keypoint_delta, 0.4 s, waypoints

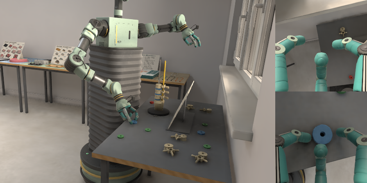R -10 524 1281, 51 76 -40, -78 21 -59, 47, tips 0 -31 135, 37 22 146, 18 -11 95. L 435 86 1752, 56 81 -20, -6 -20 -98, 50, tips 0 34 139, 39 -23 147, 18 11 95. Base. Camera 523, 1 25 97, 100 -5 0

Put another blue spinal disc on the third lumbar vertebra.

R499502500494501498505498505t500506498i496498501m500500500 L500500500501501504500499495t500500500i501500500m501500501 B500500500
